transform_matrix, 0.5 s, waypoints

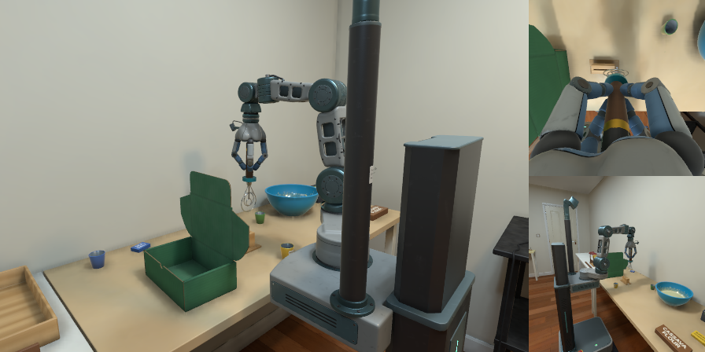R 496 -55 313, 6 -2 -100, -69 -73 -2, 20, tips 0 -21 156, 20 0 157, 0 18 157, -18 0 157. Base. Camera -336 723 504, 68 -70 -20, -72 -70 0
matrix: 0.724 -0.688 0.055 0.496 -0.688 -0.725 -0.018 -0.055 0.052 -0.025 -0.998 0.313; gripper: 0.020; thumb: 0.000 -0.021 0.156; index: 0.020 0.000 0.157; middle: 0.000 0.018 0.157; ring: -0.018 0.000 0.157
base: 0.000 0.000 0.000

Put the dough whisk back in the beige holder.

matrix: 0.662 -0.750 -0.001 0.490 -0.750 -0.662 -0.002 -0.004 0.001 0.003 -1.000 0.267; gripper: 0.006; thumb: 0.000 -0.002 0.145; index: -0.015 -0.004 0.133; middle: 0.000 -0.014 0.137; ring: 0.018 -0.004 0.130
base: 0.000 0.000 0.001
